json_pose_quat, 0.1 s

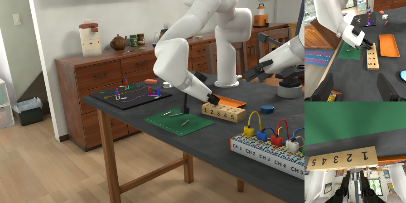R 417 -48 69, -78 7 -62, -12 -99 5, 20. L 412 159 191, 34 -75 -57, -94 -26 -22, 89. Camera 1207 842 454, -48 -82 -31, -85 53 -8
{"right": {"position": [0.417, -0.048, 0.069], "rotation": [0.004, -0.897, 0.066, 0.436], "gripper": 0.020}, "left": {"position": [0.412, 0.159, 0.191], "rotation": [0.195, 0.675, -0.576, 0.418], "gripper": 0.089}}

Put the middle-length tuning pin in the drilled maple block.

{"right": {"position": [0.435, -0.060, 0.086], "rotation": [-0.046, -0.890, 0.168, 0.422]}}
